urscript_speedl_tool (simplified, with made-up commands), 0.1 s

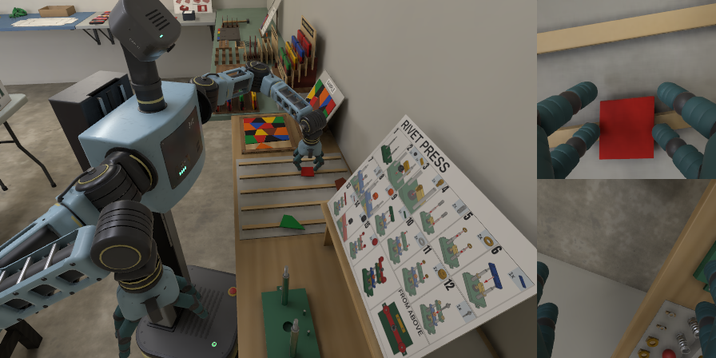R -182 518 254, -1 100 0, 87 0 50, 112, tips 19 -66 131, 19 66 131, -19 66 131, -19 -66 131. L 150 716 969, 1 97 23, 100 0 -6, 44, tips 19 30 131, 19 -29 131, -19 -30 131, -19 29 131. Base. Camera 747, 0 63 78, 100 0 0

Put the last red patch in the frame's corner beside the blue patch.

right: speedl(in_tool([0.000, 0.000, 0.000, 0.00, 0.00, 0.00]), a=5)
right: rq_move(0)
right: set_thumb([0.000, 0.000, 0.000])
right: set_index([0.000, 0.000, 0.000])
right: set_middle([0.000, 0.000, 0.000])
right: set_ring([0.000, 0.000, 0.000])
left: speedl(in_tool([0.008, -0.002, 0.005, 0.00, 0.00, 0.00]), a=5)
left: rq_move(205)
left: set_thumb([0.000, -0.032, 0.001])
left: set_index([0.000, 0.017, 0.001])
left: set_middle([0.000, 0.020, 0.001])
left: set_ring([0.000, -0.015, 0.000])
set_base([0.000, 0.000, 0.00])
